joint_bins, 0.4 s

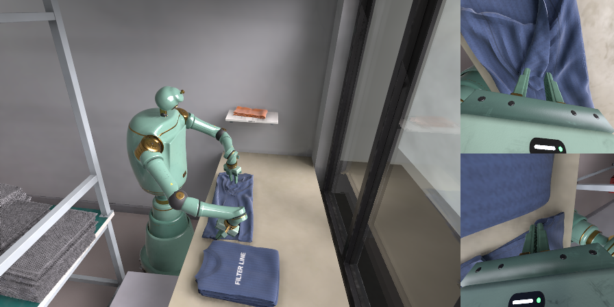R joints 59 39 -65 58 126 -128 -31, 440 -349 831, -50 11 -86, -87 -6 49, 3. L joints 66 24 -80 99 97 -121 -7, 445 107 882, 8 15 -99, 87 -49 -1, 30. Torso joints 362. Base. Camera 676 -1376 1877, -15 87 -47, 98 17 1

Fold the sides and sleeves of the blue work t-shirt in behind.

126 135 129 143 128 132 133 11 128 128 128 128 128 128 128 70 128 128 128 128
